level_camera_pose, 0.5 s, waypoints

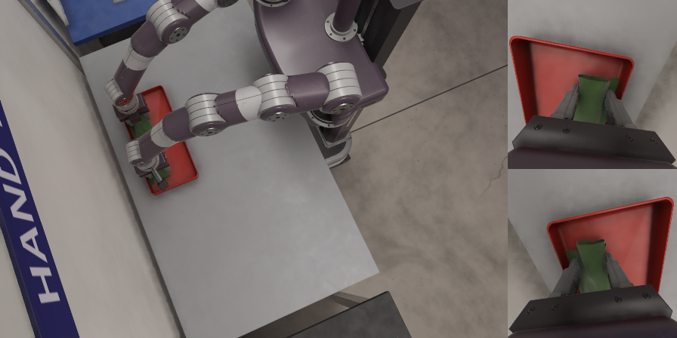R -394 1439 496, -1 100 0, 92 1 38, 47. L -323 1440 321, 1 100 0, -92 1 -38, 49. Base. Camera 1462, -1 98 22, 100 1 0
R401860374499600500592501538047 L419860330501600500408501462049 B500500500

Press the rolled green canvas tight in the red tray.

L418860330501600500408501462049
